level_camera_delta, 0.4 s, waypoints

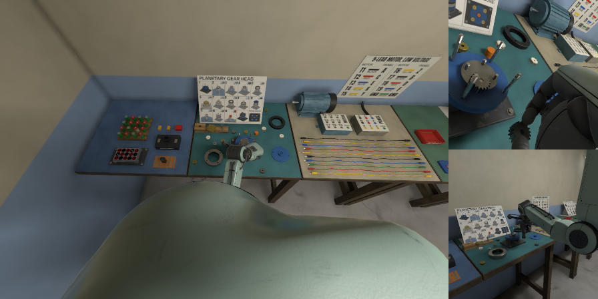R 143 818 432, 3 100 3, 78 -4 62, 9, tips 23 35 129, 24 74 131, 8 52 78, -13 50 70. Base. Camera 1772, 0 86 51, 100 0 0

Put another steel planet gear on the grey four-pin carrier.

R481441563499498500491t501510496i502490495m500501498r500501497
